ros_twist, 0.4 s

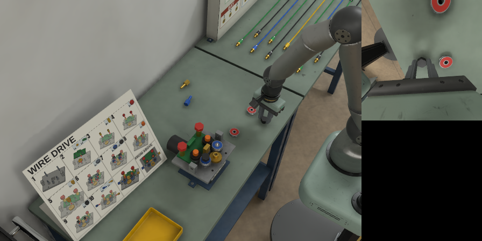R 370 -5 25, 0 0 -100, 99 -16 0, 25. Base. Camera 43 991 1249, 37 -51 -78, -82 -58 -1

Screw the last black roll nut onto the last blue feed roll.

twist: {linear: {x: -0.001, y: 0.006, z: 0.039}, angular: {x: 0.00, y: 0.00, z: 0.06}}
gripper: {position: 0.001}
cmd_vel: {linear: {x: 0.000, y: 0.000}, angular: {z: 0.000}}
